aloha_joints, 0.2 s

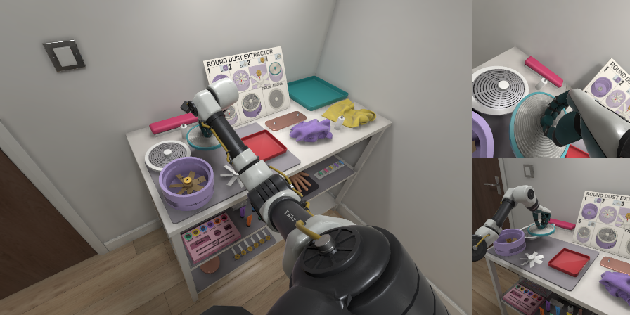R joints 38 32 82 21 -83 13, 580 -478 926, -1 0 -100, 94 -33 -1, 15, tips 15 33 124, 24 64 125, 7 63 125, -10 42 56, -22 42 51. Torso joints 321. Base. Head -47 42. Camera 76 -66 1425, 47 -54 -69, -73 -68 4
[0.661, 0.558, 1.436, 0.359, -1.443, 0.226, 0.16, 0.015, 0.033, 0.124, 0.024, 0.064, 0.125, 0.007, 0.063, 0.125, -0.010, 0.042, 0.056, -0.022, 0.042, 0.051, 0.321, 0.000, 0.000, 0.000, -0.817, 0.728]

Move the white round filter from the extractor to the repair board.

[0.798, 0.556, 1.157, 0.321, -1.314, 0.159, 0.01, 0.017, 0.052, 0.117, 0.022, 0.054, 0.122, 0.006, 0.053, 0.121, -0.011, 0.043, 0.056, -0.021, 0.041, 0.051, 0.321, 0.000, 0.000, 0.000, -0.814, 0.728]
